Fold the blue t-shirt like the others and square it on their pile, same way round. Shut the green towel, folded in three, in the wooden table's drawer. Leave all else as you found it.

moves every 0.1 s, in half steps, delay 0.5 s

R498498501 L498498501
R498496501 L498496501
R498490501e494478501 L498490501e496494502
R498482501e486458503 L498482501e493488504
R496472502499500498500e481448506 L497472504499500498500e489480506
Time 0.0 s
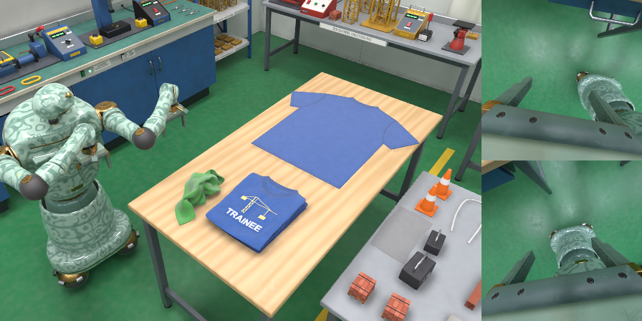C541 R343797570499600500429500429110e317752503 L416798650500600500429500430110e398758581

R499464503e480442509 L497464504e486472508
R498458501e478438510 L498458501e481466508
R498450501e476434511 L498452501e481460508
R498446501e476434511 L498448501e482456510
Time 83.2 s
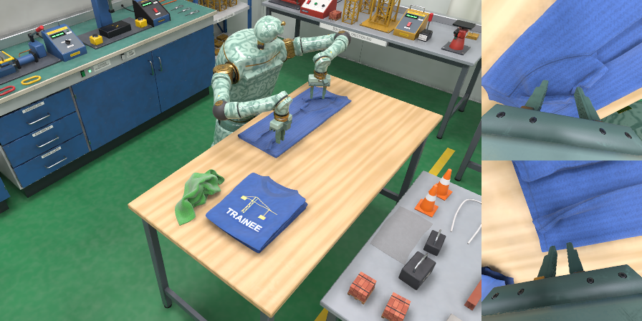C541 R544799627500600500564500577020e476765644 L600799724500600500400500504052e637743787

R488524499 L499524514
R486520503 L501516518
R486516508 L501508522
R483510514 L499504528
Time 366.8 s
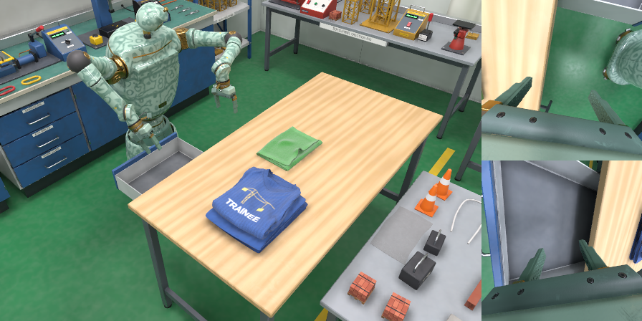C541 R401802618544588483582453467075e341690632 L480790683510599491424514564110e487730759

R566474533507516510500e530522488
R567474539507518510508e533528485
R567474543507518510500e538538482
R566474546507516510507e539546479
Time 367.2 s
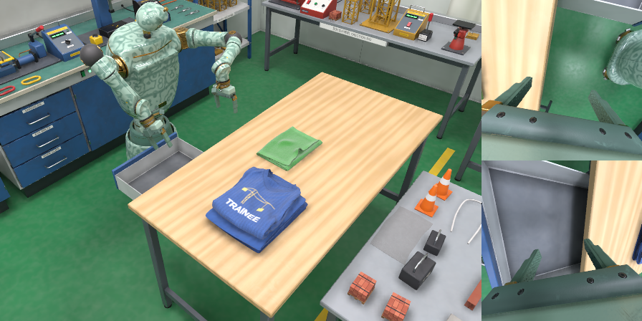C541 R410799620538590481581457460084e347690632 L479790683510599491424514564110e487730759

R559476545507514508500e540556478
R547480540506512506500e535554481
R532486530502508504500e526544486
R519492519501504502500e518532490
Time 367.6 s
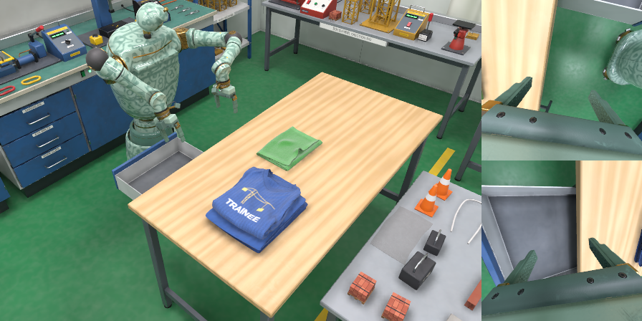C541 R426793628527594482578467447101e354696629 L480790683510599491424514564110e487730759

Re506516494
R501498502
hold
hold
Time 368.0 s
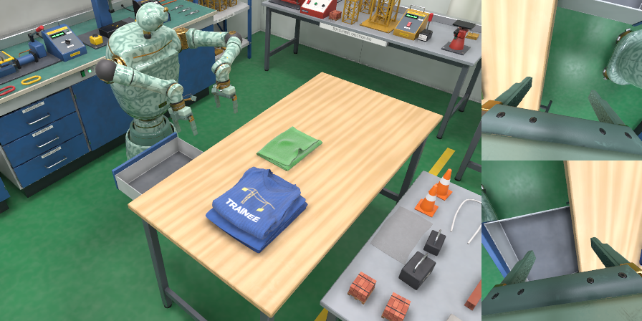C541 R436789636520596483575474439108e362706626 L480790683510599491424514564110e487730759

hold
R496498497500502500500
R490494490500506500500
R482490480501512497500
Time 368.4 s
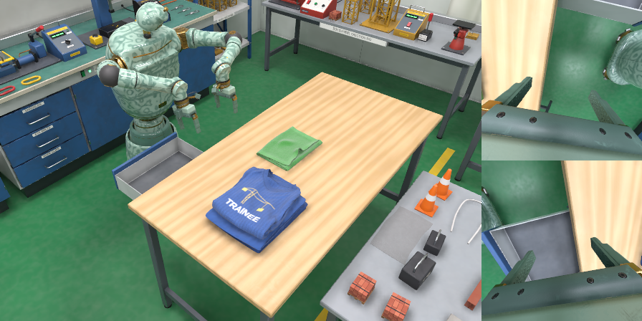C541 R438788637520597483574474438108e363708625 L479790683510599491424514564110e487729759

R475488470502516495500e466486496
R467486461502522495500e460482497
R460480456503528494500e451480497
R452478453506532490500e438476499
R444478451508536489500e429480500
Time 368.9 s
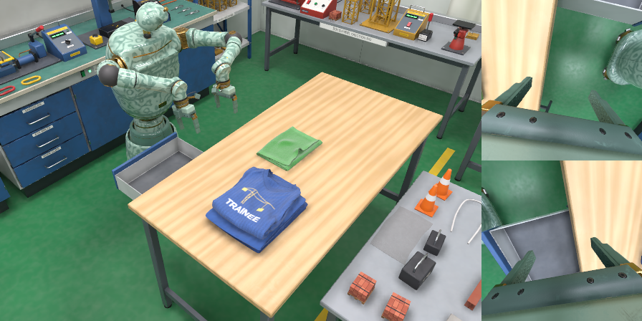C541 R436788635520597483572474436108e360708624 L480790683510599491424514564110e487730759

R438480452511540487500e423486501
R433482457515544485500e415490503
R431484465519546481500e407496505
R431488474524548478500e404506507
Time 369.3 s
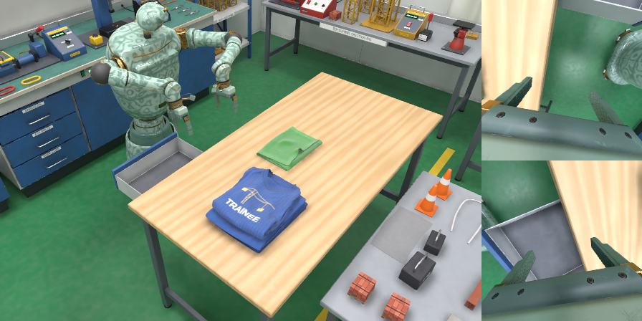C541 R429785627521596481559472424108e350703624 L480790683510599491424514564110e487730759

R436494487528550476500e403518510
R443500499533550473500e401534510
R452504508537546471500e406544512
R462504514539542472500e415554512
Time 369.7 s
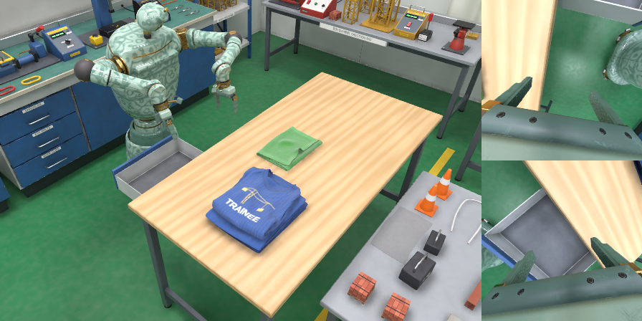C541 R416781617527595483530475408108e331702625 L480790683510599491424514564110e487730759

R471508513536534474500e428568510
R481514510531526478500e438580507
R488520504526518481500e456588503
R497526499520508487500e472592499
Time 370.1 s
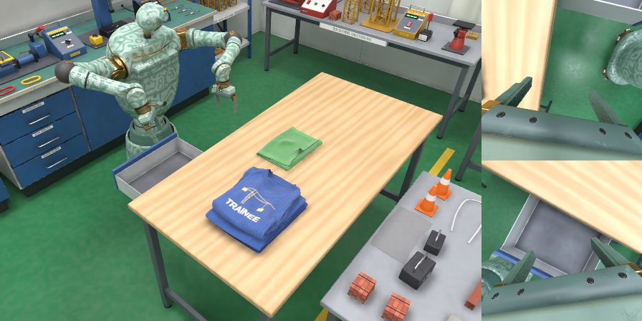C541 R403780615540591492491495401108e310708627 L480790683510599491424514564110e487730759

R507530501515498490500e492594493
R520534507511490492500e507596492
R533536519508484493500e526592486 Le500502500
R548536531505478497500e546584480
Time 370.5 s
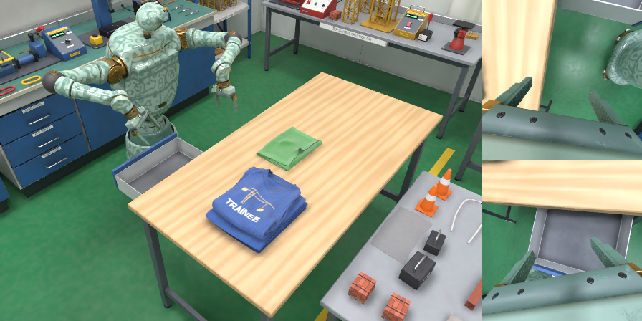C541 R398782618556583503470524408108e296725629 L479790683510599491424514564110e487730759

R563526541501470497500e566570475
R570522553499464498500e579558473
R573514558494462501500e590544474
R574508560488460502500e598526474
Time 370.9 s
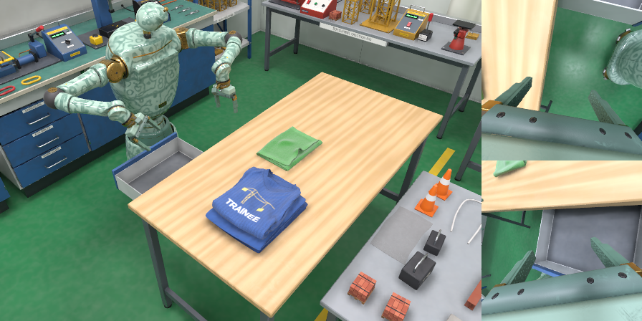C541 R401789619562577514475536410108e297745627 L479790683510599491424514564110e487730759

R570502562484456504500e601508477
R565496560480456504500e603492480
R559492554476458506500e601478484
R553490547472458506500e599466490
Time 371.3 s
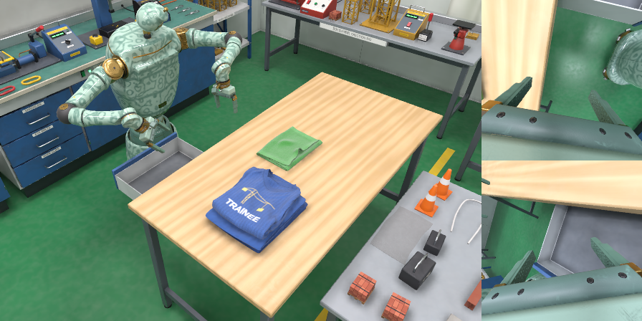C541 R417795630557576530500536407108e313758621 L479790683510599491424514564110e487730759

R545488537468460508500e593456495
R539486529466464509500e584450500
R531486520465468510500e575448505
R526484511464470508500e568442508
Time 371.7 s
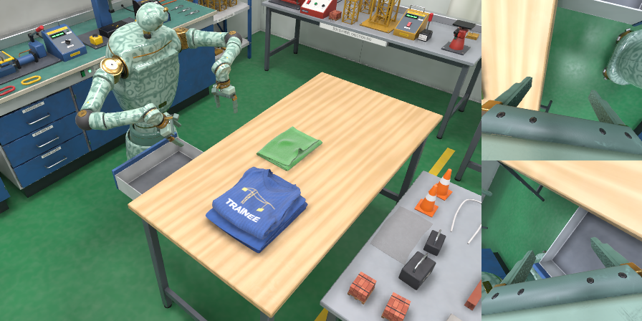C541 R429795641546582535526525407108e335757617 L480790683510599491424514564110e487730759

R522482504464472508500e561440512
R520480498466476509500e553442514
R517478493468482508500e545446516
R512480489472486506500e536452517
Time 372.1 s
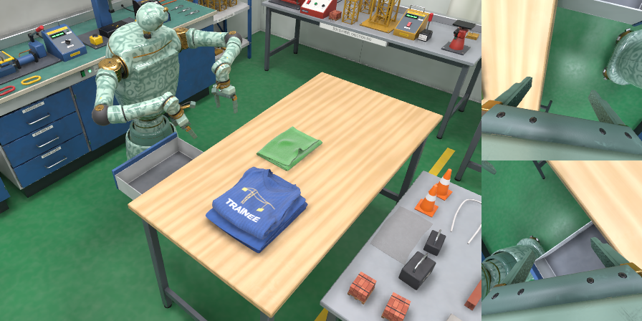C541 R439793648529593523554504416108e354747616 L480790683510599491424514564110e487730759

R509480488476488506500e526458515
R506482490481490506500e524466514
R505486493484492504500e517474511
R503490494488494502500e511482508
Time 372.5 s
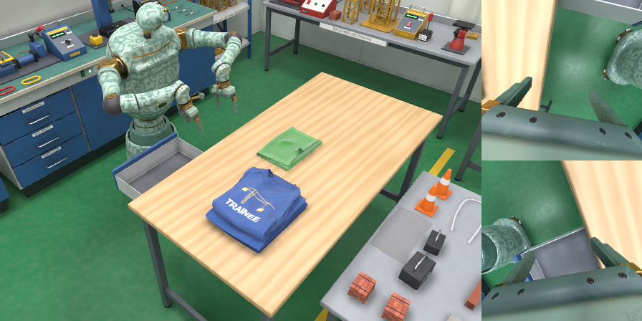C541 R444789648520598503568488428108e365735619 L480790683510599491424514564110e487730759

R502492495492498502500
hold
hold
hold
